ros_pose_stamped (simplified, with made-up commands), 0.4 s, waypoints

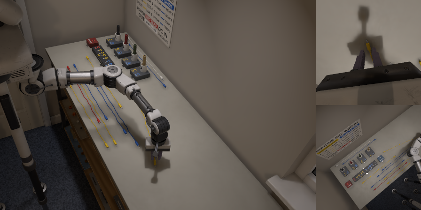R 639 -474 903, 1 -1 -100, -89 46 -1, 21. Base. Camera 110 -1125 2047, 44 57 -69, 85 -52 10
pose: {position: {x: 0.6386, y: -0.4740, z: 0.9035}, orientation: {x: -0.519, y: 0.855, z: -0.006, w: 0.002}}
gripper: {position: 0.0214}
base: {forward: 0.0000, left: 0.0000, turn_left: 0.000}

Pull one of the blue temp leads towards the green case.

pose: {position: {x: 0.6378, y: -0.4737, z: 0.9655}, orientation: {x: -0.519, y: 0.855, z: -0.005, w: 0.002}}
base: {forward: -0.0003, left: -0.0004, turn_left: 0.000}
